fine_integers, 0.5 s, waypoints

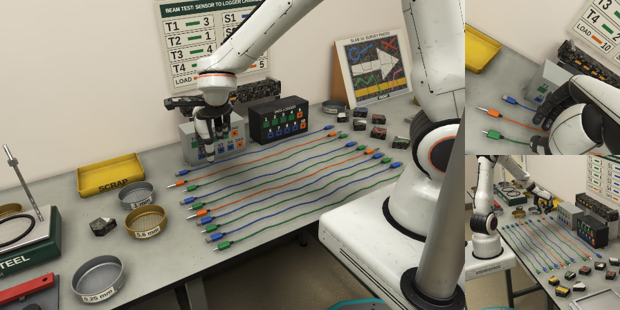R 535 298 102, -1 2 -100, 98 -20 -1, 18, tips 21 47 177, 34 86 178, 9 86 178, -14 57 94, -30 56 84. Base. Camera -234 552 539, 80 -34 -49, -44 -90 -9
53503,29756,10165,-24197,-19680,-148,1833,2127,4674,17667,3393,8643,17829,873,8630,17799,-1428,5712,9395,-3018,5554,8447,0,0,0

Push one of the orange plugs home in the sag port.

55108,33200,6875,-22235,-21820,-375,1809,2130,4648,17672,3392,8650,17828,872,8637,17796,-1436,5718,9419,-2970,5557,8442,1,1,0
